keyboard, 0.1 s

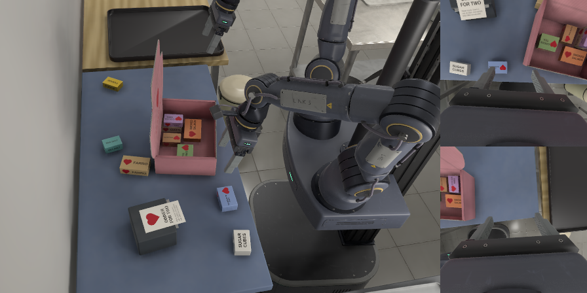R 16 752 1141, -34 94 -6, -16 0 99, 91. L 73 794 690, -30 95 -5, -16 0 99, 80. Base. Camera 926, 5 74 67, 100 -7 0

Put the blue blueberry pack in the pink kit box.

R> d1 L> d9 f10 s12 q1
